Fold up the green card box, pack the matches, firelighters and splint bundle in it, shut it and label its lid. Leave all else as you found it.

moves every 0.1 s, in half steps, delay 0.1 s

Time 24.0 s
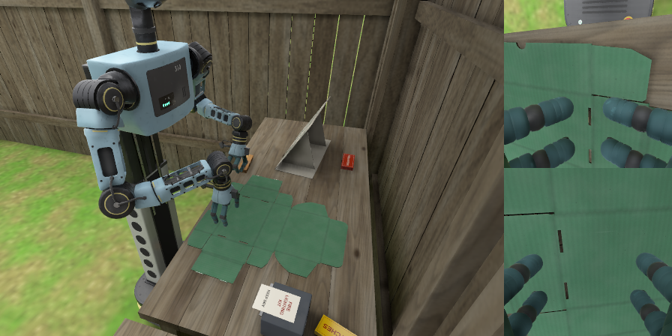C533 R471676442505599511539488591074t519456629i519547631m481545630r481456629e398628406 L479678508485593466536537586019t519518609i519482609m481482609r481518609e429620577

R366510421533500486500t500513486i500485483m500485485r500513486e330402423
R373508426531498487500t500510489i500487485m500489488r500510489e350384429
R408504448522498491500t500508494i500490489m500491492r500509493e399406448
R449500472t500509497i500491494m500492496r500508496
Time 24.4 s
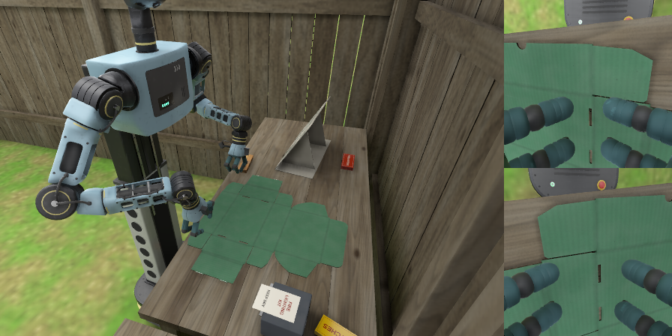C533 R450677430512595530538468587042t519473612i519531616m481528614r481472613e371615394 L478678508486593466536537586019t519518609i519482609m481482609r481518609e429620577

Rt500503499i500491497m500492498r500508498
Rt500505499i500492498m500496499r500504499
Rt500503500i500496499m500496500r500504500
Rt500502499i500498498m500498498r500502498
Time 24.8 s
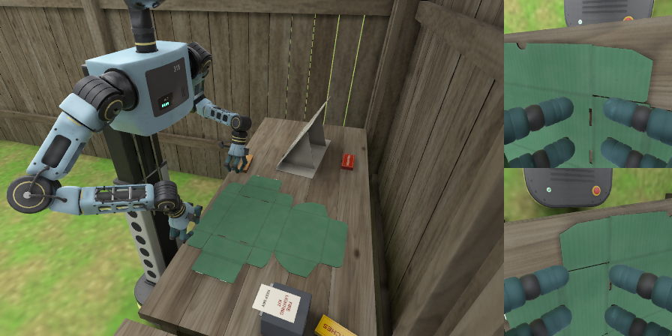C533 R444677426514593535536463585026t519479609i519521610m481520609r481480609e364608390 L478678508486593466536537586019t519518609i519482609m481482609r481518609e429620577

Rt500504498i500494496m500493496r500507496
Rt500500501i500498500m500499500r500501500
R500500500t500500501i500499501 L501500502
hold
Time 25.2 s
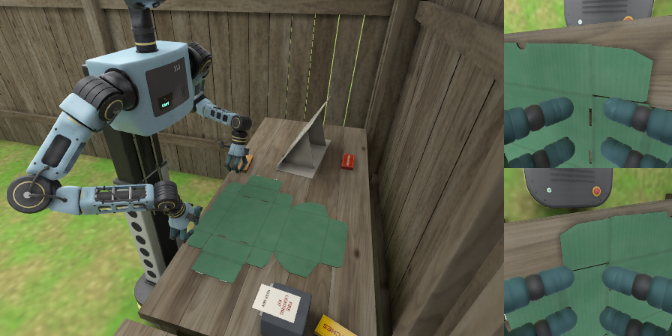C533 R444677426514593535536463585017t519483608i519517607m481516607r481484607e364608390 L478678508486593466536537586019t519518609i519482609m481482609r481518609e429620577

R501500502 L502500504
hold
hold
hold
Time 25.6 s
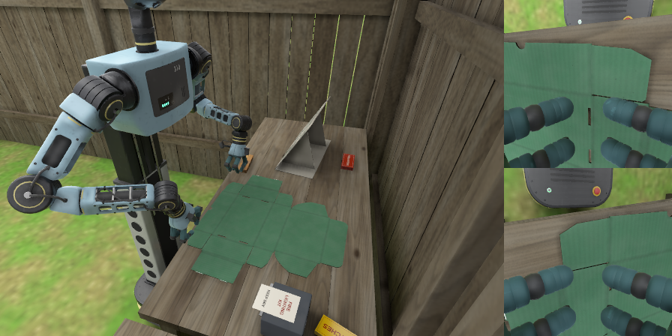C533 R444677426514593535536463585019t519482609i519518609m481518609r481483609e364608390 L479678508486593466536537586019t519518609i519482609m481482609r481518609e429620577

R498538505 L499536518
R498576510500498500500 L498574536500498500500e486494504
R497604514500496500500 L498602551500496500500e484494503
R498608516 L498606555e487496501
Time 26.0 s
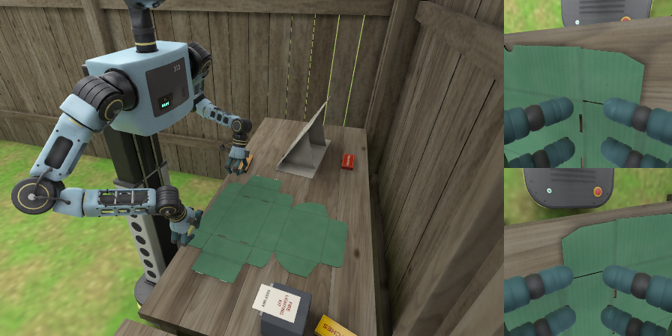C533 R444684427514593535536462585019t519482609i519518609m481518609r481482609e365610391 L479684511486593466535537586019t519518609i519482609m481482609r481518609e429620577

R497588514 L499588544
R497564508 L499566529
R497542503 L499546513
R498530501 L498532505
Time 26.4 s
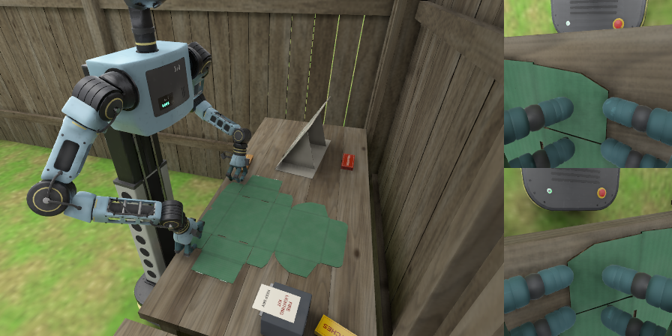C533 R444698429513593535535462586019t519482609i519518609m481518609r481482609e368616397 L479698517486593465534537586019t519518609i519482609m481482609r481518609e428620577

R498520501 L499520503
R500510500
hold
hold
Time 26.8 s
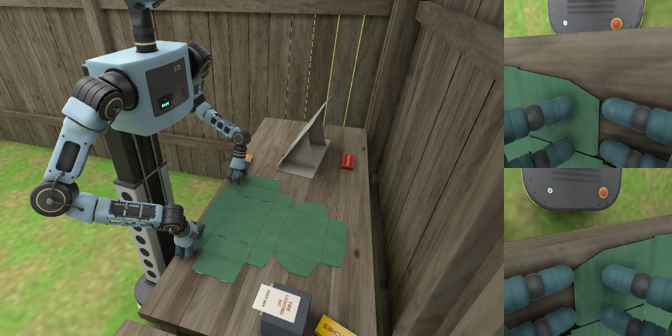C533 R444701429513593535534463586019t519483609i519518609m481518609r481483609e369617398 L478701518486593466534537586019t519517608i519482609m481482609r481517608e428620576

Rr500499501 Lt500501501
hold
Rt500499501r500498501 L499502498t500502502r500502502
R502500506 L498502494
R504500509t500498501 L495502489
R504500515 L494500485t500502502r500502502
R504498515 L493500483t500502502r500502502
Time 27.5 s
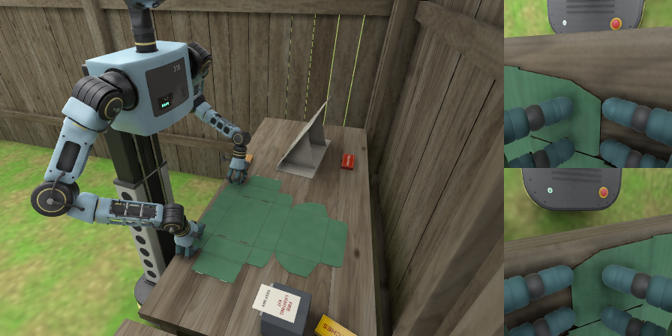C533 R444701430513593535535463586019t519482609i519518609m481518609r481482609e369617398 L478701517487593466534536587019t519517609i519482609m481482609r481517609e428620576

R504488514r500499501 L494490485
R505478511 L494480487
R506466513t500501500 L494468487
R506456515t500502499i500499500m500499500 L494458485
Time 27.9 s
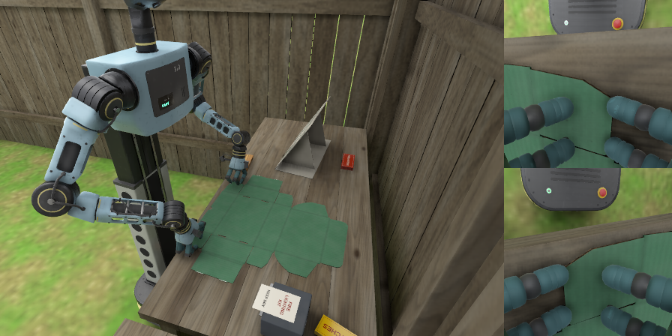C533 R445699431513593534535463586023t519478610i519518609m481518609r481479610e369618398 L478699516487593466534536587023t519521611i519482609m481482609r481522611e428620576

R508448523t500505497i500497498m500497498r500505497 L491448478t500497498r500496498e487494499
R512444534i500496498m500495498r500507496 L486444467i500501500m500501500r500496498
R516444548i500496498m500496498 L479444452t500494496i500503498m500503498r500493495
R522448560 L474448439i500504498m500504498r500492496
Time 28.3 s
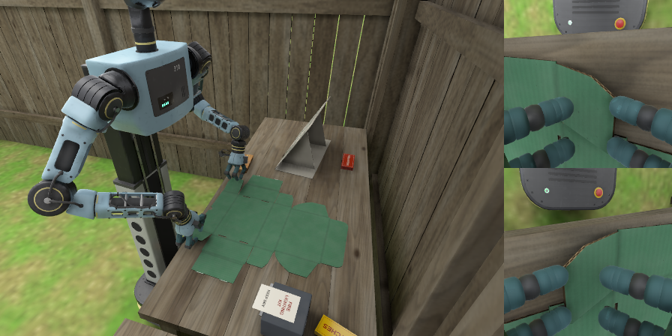C533 R446691433513593534535464587019t519479609i519515608m481515608r481480608e368616397 L477691513487593467534536587024t519523611i519482609m481482609r481523611e426619577

R526458571e517532534 L469458428
R529470579t500502500e523540544 L468472420i500503499m500503499r500495499
R531488582t500502500i500499499m500499499r500504499e528542551 L466488415t500498500i500502499m500502499r500496499
R531502582504500498500r500503500e531540552 L466504415494498502500t500498501i500502499m500502499r500496500
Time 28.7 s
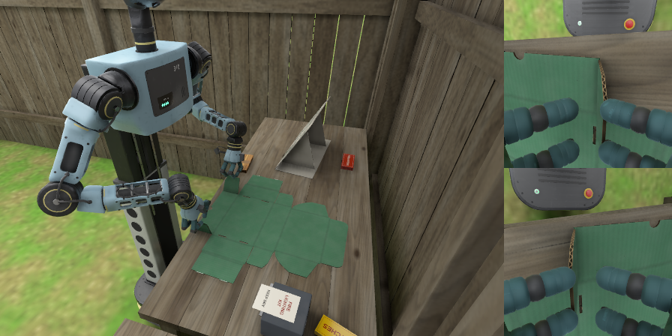C533 R449683444513593534535463586012t519485606i519513607m481513607r481485606e370619400 L473683503487593467535536587013t519515606i519486607m481486607r481515606e426621574

R528520575509500496500t500499501i500501500m500501500r500500501 L468522425489498505500t500500501i500502499m500502499
R526534565517500493500t500497502i500502501m500502501r500498502 L472536436481498506500t500503502i500499500m500499500r500500502
R520550552524500490500i500503502m500503502r500497503 L479550450473500509500i500498501m500498501r500503503
R516560541529500487500t500498503i500499502m500499502r500498503 L483558460470500511500t500506503i500495503m500495503r500507504
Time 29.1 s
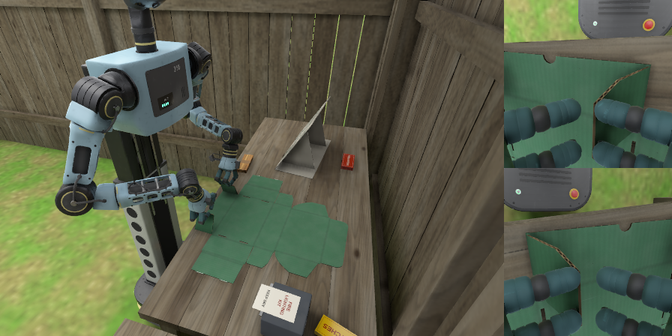C533 R454686455514591539534459585012t519486607i519514607m481514607r481487606e375625408 L468686492485591462533541585010t519514607i519487606m481487606r481512606e425624567

R510562528527500486500t500497502i500504502m500504502r500495503 L488560472472500510500r500507504
R505560517523502488500 L492560482477500508500r500507503e505506487
R502546510t500497501 L496546491485498504500r500505502
R502528504509502496500t500498500 Li500499500m500499500
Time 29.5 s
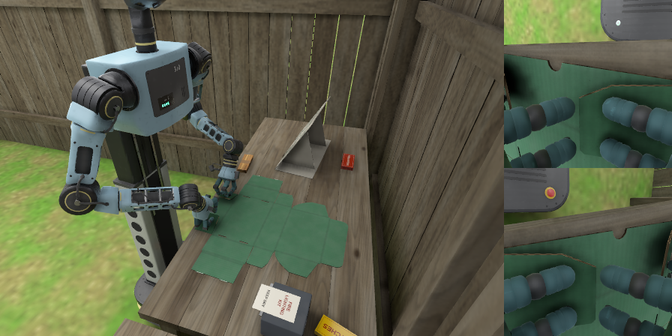C533 R456695460520584551531445578018t519483609i519517609m481517609r481483609e376626410 L466695487480584449531555578018t519518609i519483609m481483609r481518609e425625565

R501512502504500498500t500498500 L499512498496500502500
R500500500500500500500 L500500500500500500500
R498468496491500504500 L501470502509500496500
R497432493482500508500 L503434507519500494500
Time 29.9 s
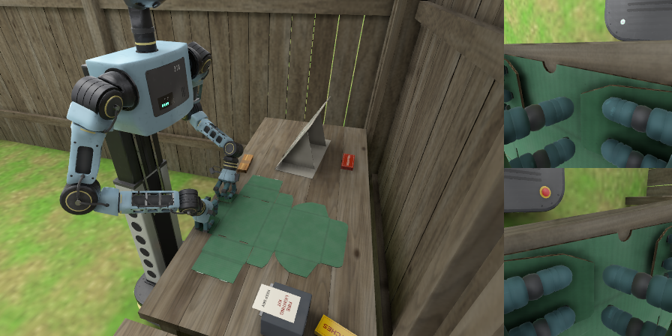C533 R456697461521582553530443577021t519481609i519518609m481518609r481482609e376626410 L466697486480583447530556577019t519518609i519482609m481482609r481519609e426626565

R494404481476500510500t500500501e491492489 L508404518525500492500e491490515
R497394467476500510500t500501500e497492484 L518394527525500492500e499492513
R517412447481500506500 L547412528518500492500r500499500e523504503
R544440431487500506500r500501500 L579440521513500494500r500498499e551518491
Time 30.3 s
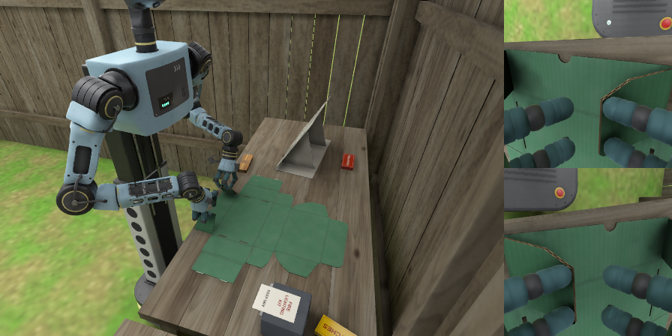C533 R455683457517589543533454583021t519481609i519518609m481518609r481481609e375625408 L468683489483589457532546583019t519518609i519482609m481482609r481521610e424624567

R569470418491500504500 L606468513509500496500e576528478
R586486411 L625486507r500498499e591530468
R592494406496500502500 L633494506504500500500e598526464
R594498405496500502500 L635496505504500498500e602518463
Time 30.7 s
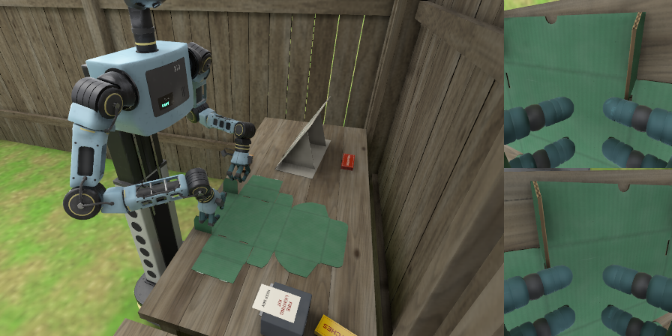C533 R466678444515591538534459585020t519482609i519518609m481518609r481482609e382626404 L485678492485591462533541585019t519518609i519482609m481482609r481519609e434628564

R594498405 L633498506504500498500e603512462
R594498405496500500500 L633498506e603504462
R594498405496500500500 L633498506503500497500e603498460
R594498405 L633496506
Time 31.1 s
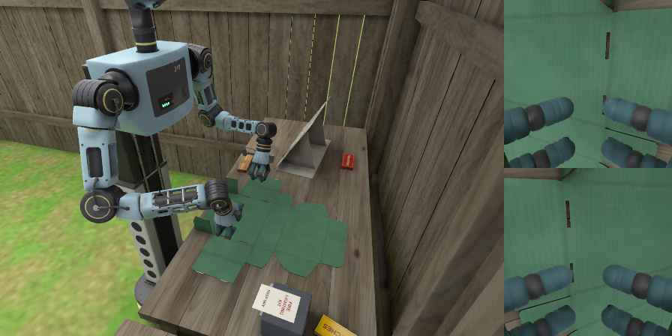C533 R481678429514592537534461585020t519482609i519518609m481518609r481482609e396626401 L506678492485592464534539586019t519518609i519482609m481482609r481518609e450630558

R594498405496500500500 L633498506503498497500
R588498410 L627498506
R564496436 L591498504
L551496502501500497500
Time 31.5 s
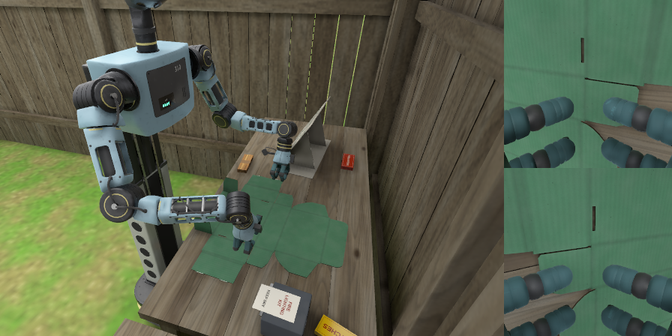C533 R496678414513592536534462586020t519482609i519518609m481518609r481482609e411623398 L527678493486592465534538586019t519518609i519482609m481482609r481518609e467628552

R512496486
hold
hold
L498500501
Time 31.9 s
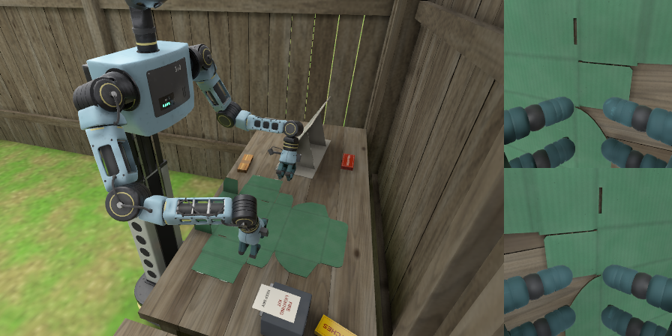C533 R499677411514593535534462586020t519482609i519518609m481518609r481482609e415622397 L531678493486593465534538586019t519518609i519482609m481482609r481518609e472627550

R500508500 L501506502
R503536492 L507536506
R505570487 L515570509
R507596480 L520596511
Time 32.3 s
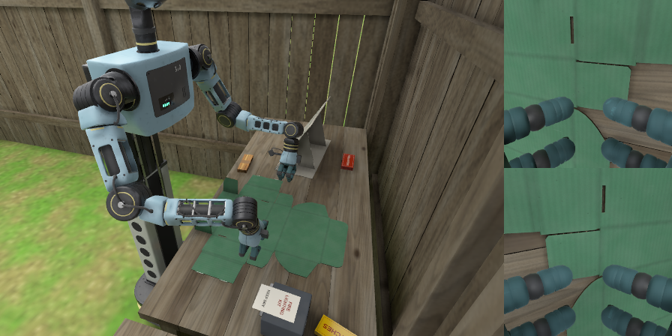C533 R499679411513593535534462586020t519482609i519518609m481518609r481482609e415622397 L532679493486593465534537586019t519518609i519482609m481482609r481518609e472626550

R508604479 L522604510
R506588482 L517588510
R502566488 L509564507
R498544494497502499500 L504544505
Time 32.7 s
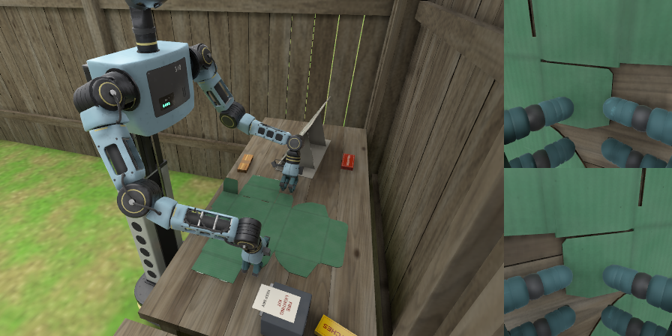C533 R501694407513592536534462586020t519482609i519518609m481518609r481482609e421622401 L535695495486593465534538586019t519518609i519482609m481482609r481518609e476625546

R497530499 L499530503
R500518504 L497518497
R502508510 L494508492
R504502514 L494502487
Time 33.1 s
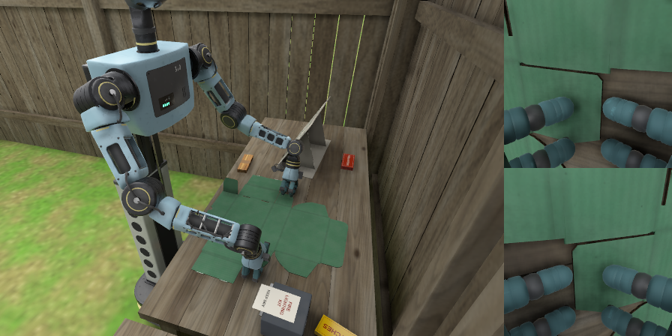C533 R501701407514593535534463586020t519482609i519518609m481518609r481482609e423621402 L536701495486593465534538586019t519518609i519482609m481482609r481518609e477625544

R504500515 L493500483
R504490514 L494490487
R503478512 L493480488
R504466514t500501500r500501500 L493468488500500500500
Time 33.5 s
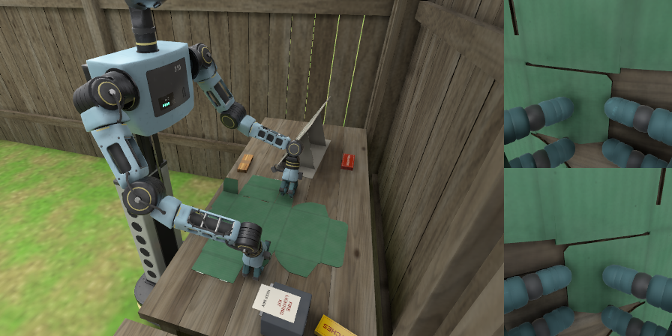C533 R502700408514593534535463586021t519480609i519518609m481518609r481481610e424622403 L535700494487593465534537586021t519520609i519482609m481482609r481520609e477625543

R504456515r500502499 L491456484
R507448525t500504499 L488448477t500497499r500496499
R511444535r500504498 L484444468t500496499
R517442549t500505499r500505498 L478444453t500495498r500494498
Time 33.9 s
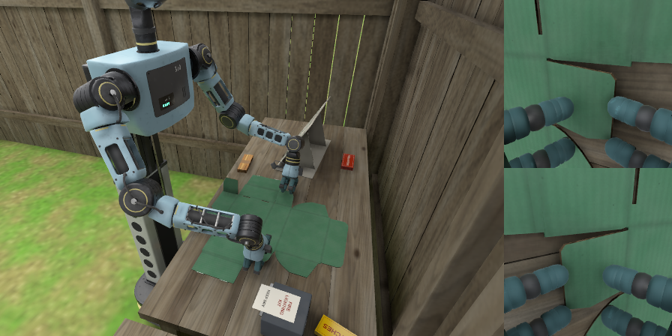C533 R502693410514593534535464587023t519479610i519518609m481518609r481479610e422622402 L535693492487593466534536587023t519521610i519482609m481482609r481522610e475626545

R522446562t500506499 L474448439t500494498e490506476
R527458573t500506499r500505498 L468458426r500494498
R530474581 L466474421t500496500r500495500
R531490582r500501501 L464490417t500499502
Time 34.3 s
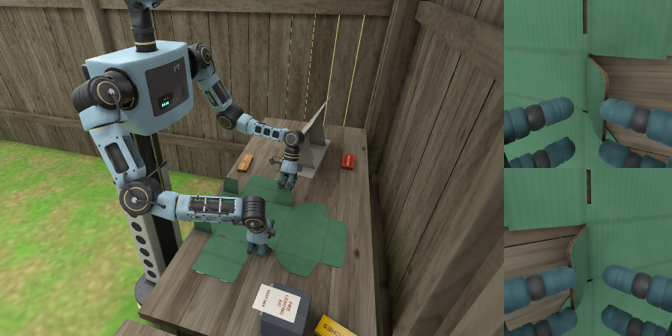C533 R505684417514593534534464587018t519484607i519518609m481518609r481484607e422622402 L532685485487593466534536587017t519516607i519482609m481482609r481516607e474626543

R530502581t500498503r500498502 L464504417496500502500t500501503r500500503
R527518573509500496500t500496504r500497504 L468520426491500504500t500504504r500503504
R523534564517500493500t500494504r500495504 L471536436483500507500t500506505r500505505
R518550551526500489500t500493505r500494505 L477552451474500511500t500508505r500507505
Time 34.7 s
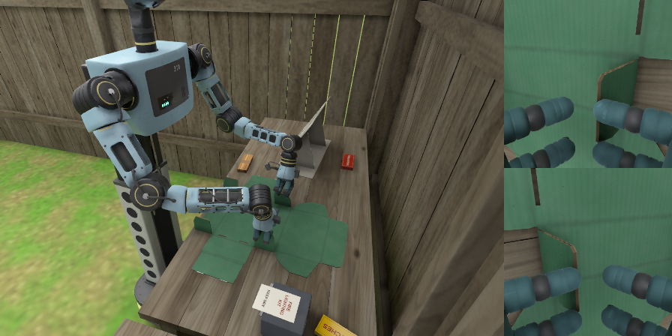C533 R510683429514593535534462586014t519488606i519518609m481518609r481487605e427622408 L527683473486593465534538586013t519511606i519482609m481482609r481512606e473627536

R516562541529500487500t500493505 L483560460470500511500r500507504
R508562529528500488500t500496503r500498501 L486560471472500510500t500502500r500505502
R504560520522502491500t500497501 L488558483477498508500t500500499
R499544513515502494500r500500499 L492544491485498504500r500503501
